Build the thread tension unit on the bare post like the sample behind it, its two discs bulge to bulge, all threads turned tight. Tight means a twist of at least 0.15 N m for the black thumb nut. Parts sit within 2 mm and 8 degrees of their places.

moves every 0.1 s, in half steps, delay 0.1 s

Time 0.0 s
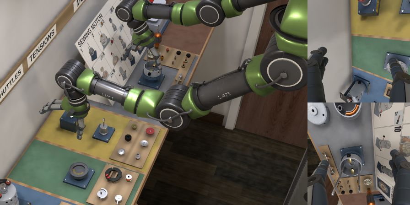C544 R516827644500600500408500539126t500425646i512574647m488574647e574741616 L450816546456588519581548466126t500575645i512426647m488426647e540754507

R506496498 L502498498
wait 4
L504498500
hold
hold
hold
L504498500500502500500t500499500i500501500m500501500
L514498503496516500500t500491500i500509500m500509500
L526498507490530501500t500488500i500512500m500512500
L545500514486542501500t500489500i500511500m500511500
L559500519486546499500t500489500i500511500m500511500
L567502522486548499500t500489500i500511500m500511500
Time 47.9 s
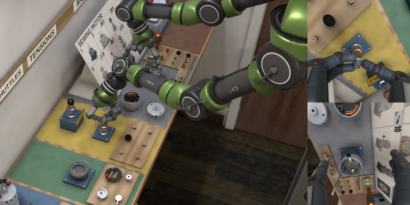C544 R516827644500600500408500539126t500425646i512574647m488574647e574741616 L482841573495600497410494457009t500513629i512487630m488487630e559760523

L502512498
L502512498
L502514498
L502512498
L502510498
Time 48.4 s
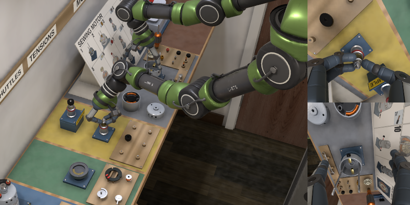C544 R516827644500600500408500539126t500425646i512574647m488574647e574741616 L482844573495600497410494456009t500513629i512487630m488487630e558758524

L502506496
hold
hold
hold
hold
hold
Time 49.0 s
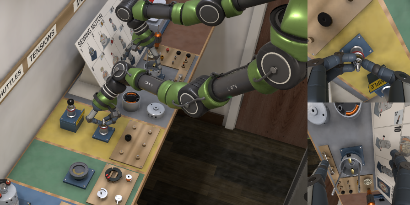C544 R516827644500600500408500539126t500425646i512574647m488574647e574741616 L482845573495600498410494456009t500513629i512487630m488487630e558758524

hold
hold
Lt500499500i500501500m500501500
Lt500499500i500501500m500501500
Lt500501500i500499500m500499500
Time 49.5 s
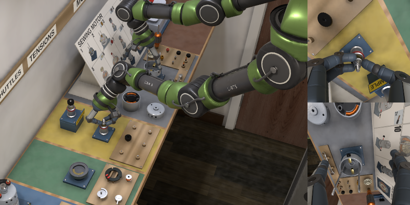C544 R516827644500600500408500539126t500425646i512574647m488574647e574741616 L482845573495600498410494456009t500514629i512487630m488487630e558758524

Lt500503500i500497500m500497500
Lt500504499i500495500m500495500
L502500498t500504499i500495500m500495500
Lt500503500i500495501m500495501
Li500496501m500496501
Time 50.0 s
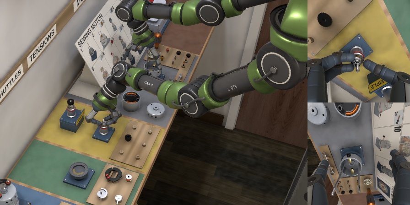C544 R516827644500600500408500539126t500425646i512574647m488574647e574741616 L482845573495600497410494456017t500518629i512483629m488484629e558758524

L504492498t500506500i500491501m500491501
L504480498t500506500m500491501
L504458496502500498500i500496500m500495500
L508436496m500499500
L527434488502500496500m500501500
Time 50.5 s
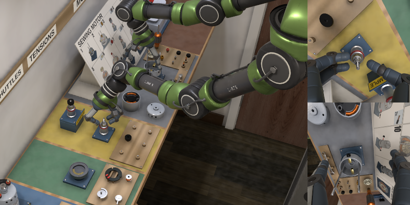C544 R516827644500600500408501539126t500425646i512574647m488574647e574741616 L482841573495600498410495456032t500525629i512475630m488475631e560760522

L563456475
L590492465502500496500
L602532462
L594558467502500496500
L577570472
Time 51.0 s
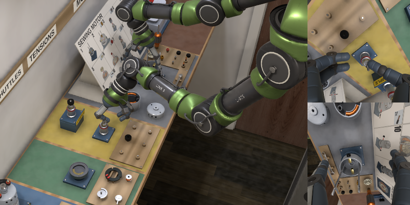C544 R516827644500600500408501539126t500425646i512574647m488574647e574741616 L494837568497600499410497456032t500525629i512475630m488476631e570769513

L555566479502500496500
L533554486
L518546491502500496500
L508542496
L502540498
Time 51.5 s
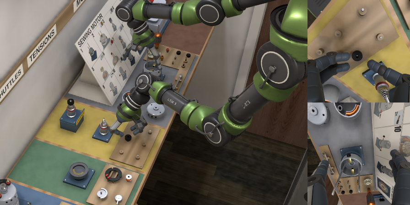C544 R516827644500600500408500539126t500425646i512574647m488574647e574740616 L505850564500600500410500456032t500525629i512475630m488476631e576772509

L502534498
L502524498
hold
hold
hold
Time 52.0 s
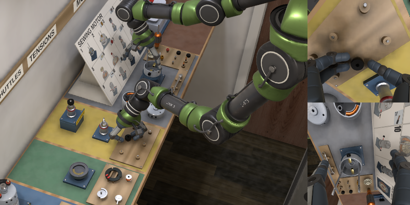C544 R516827644500600500408500539126t500425646i512574647m488574647e574741616 L505856564501600500410500456032t500525629i512475630m488476631e575771510

hold
hold
hold
L500498500
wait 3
Lt500497500i500503500m500503500
Lt500495500i500505500m500505500
Lm500505500
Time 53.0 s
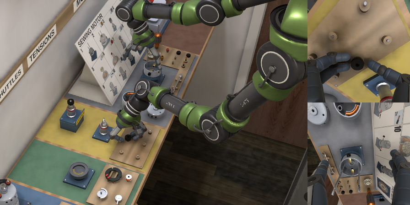C544 R516827644500600500408500539126t500425646i512574647m488574647e574741616 L505856565500600500410500456028t500523629i512478630m488478631e574771510

Lt500495500i500505500m500505500
Lt500495500i500505500m500505500
Li500505500m500505500
Lt500501500i500505500m500501500
Lt500498499i500501499m500501499
